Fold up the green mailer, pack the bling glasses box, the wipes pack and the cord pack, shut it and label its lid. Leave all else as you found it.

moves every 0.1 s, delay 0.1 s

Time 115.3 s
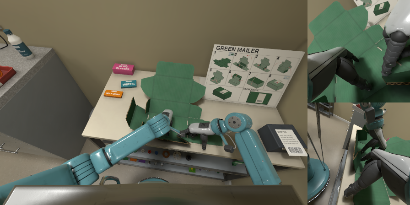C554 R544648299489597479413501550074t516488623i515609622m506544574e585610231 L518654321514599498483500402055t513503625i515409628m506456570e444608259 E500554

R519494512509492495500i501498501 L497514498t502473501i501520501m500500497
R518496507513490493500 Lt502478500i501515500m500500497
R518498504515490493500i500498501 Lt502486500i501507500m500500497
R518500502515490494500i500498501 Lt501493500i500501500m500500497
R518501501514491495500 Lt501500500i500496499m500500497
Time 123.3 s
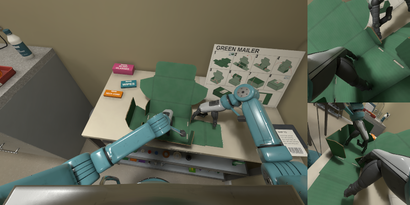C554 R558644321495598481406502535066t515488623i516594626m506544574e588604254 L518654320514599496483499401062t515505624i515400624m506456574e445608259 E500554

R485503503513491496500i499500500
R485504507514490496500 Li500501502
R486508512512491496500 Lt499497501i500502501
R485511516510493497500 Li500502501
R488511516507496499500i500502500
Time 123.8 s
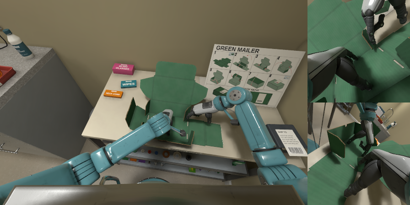C554 R551647325503600503402502521066t515488623i515592626m506544574e585605254 L518654320514599496483499401061t515504625i515400625m506456574e445608259 E500554

R493510513504498500500 Li500502501
R501501502501500500500 Lt498497500
R508492490498501500500i500502499
R513488484493504501500
R514490485489507503500i500502499 Li500502500
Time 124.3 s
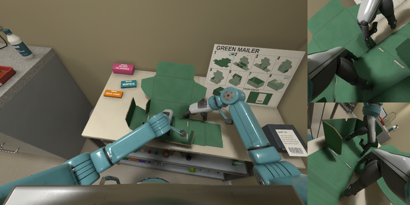C554 R551647326503600506402502519067t515488623i515594626m506544574e586605253 L518654320514599497483499401061t515504625i515401626m506456574e445608259 E500554

R514494488486510504500i500502500 Lt498498501
R515497490485511504500i500506499
R516499493485512504500i500509499
R517500494486512505500i500508498
R523496494488509505500i500505499 Lt498498500
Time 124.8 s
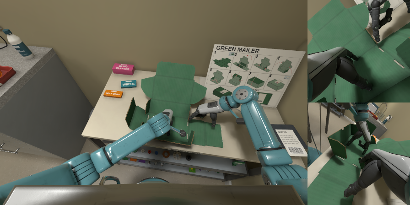C554 R558644319494598481407502537071t515488623i515603624m506544574e589604253 L518654321514599497483499401061t515504625i515401625m506456574e445608259 E500554

R531489494492506503500
R529484495495506504500e511495497 Lt498498499
R519484494496508506500 Lt498499499
R507486494495510509500
R499487495494512510500
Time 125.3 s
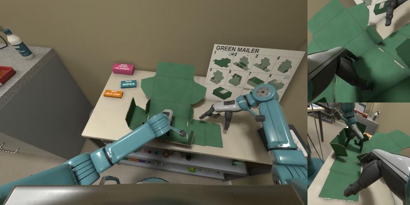C554 R570638315481594471413498550072t516488623i515606624m506544574e594602250 L518654320514599497483499401062t515505624i515401625m506456574e445608259 E500554

R495488496493513511500
R493489496493514511500
R493489496494514512500 Li500503500
R492489496494514512500
R491491497493513512500 Lt498498501
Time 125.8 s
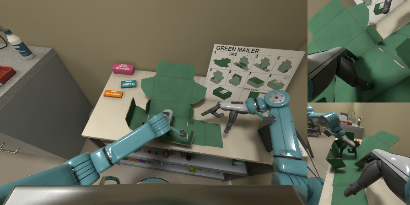C554 R566631313455584469430489570072t516488623i515606624m506544574e591606244 L518654320514599497483499401062t515505624i515401625m506456574e444608259 E500554

R489493499493513511500 Lt498497501
R487495500494514511500
R486497501494514512500 Lt498496501i499503501
R486499502494514512500
R486501503493514511500 Lt498496501
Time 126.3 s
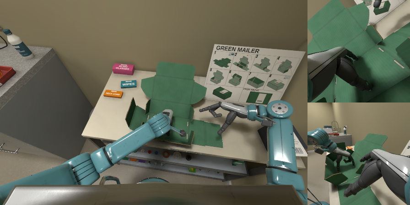C554 R559627313431568474453485587072t516488623i515606624m506544574e583610238 L518654320514599497483499401061t515505625i515401625m506456574e445608259 E500554

R486502504493514511500 Li500503501
R486503504494514512500e486505486
R486503504494513512500e494502481
R486503504494513511500e499501479 Li500503501
R485503504494514511500e500500479
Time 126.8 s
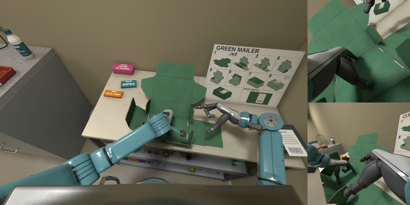C554 R550627315414549486479489597072t516488623i515606624m506544574e577612230 L518654320514599497483499401061t515504625i515401625m506456574e445608259 E500554

R485503504494514512500e499500478 Lt498497500
R485503504494514512500e499499479 L496513497
R485503504493514512500e499498480 Li500503501
R485503504493514511500e499498481 Lt498498501
R485503503494514511500e498498482
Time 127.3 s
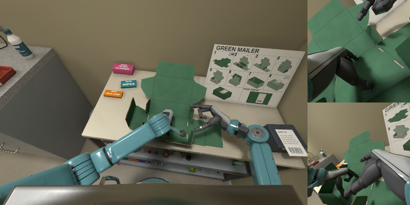C554 R542628317404529505505500600072t516488623i515606624m506544574e577611219 L518654320514599497483499401061t515505624i515401626m506456574e445608259 E500554

R489502502496510508500e498499488
R495501501498505504500e499499495 Lt498498500
hold
Lt498498499
Lt498498499i501502499
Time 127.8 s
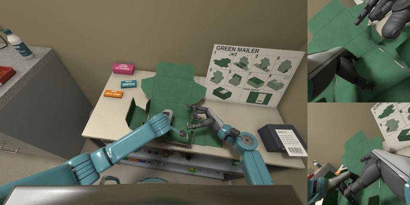C554 R538628318403520516517506598072t516488623i515606624m506544574e576611216 L518654321514599497483499401061t515505625i515402626m506456574e445608259 E500554

Rt500498500i500502499m500500502 Lt498499499
Rt500492496i502510495m499506516 Li501502499
Rt498485491i504518490m498534537 Li500502500
Rt500481488i505521487m498564536 Lt498498501i500502501
Rt503484488i504518486m499576516
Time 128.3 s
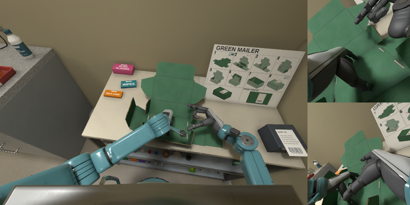C554 R538628318403520516517505598096t515476617i518616620m504561604e576611216 L518654320514599497483499401062t515505624i515401624m506456574e445608259 E500554

Rt501490491i502507492m500551498
R500501501t502496495i501505494m500525494
Rt498499498m500510495 Lt498497501i500502501
Rt499500499
R501510501501500500500
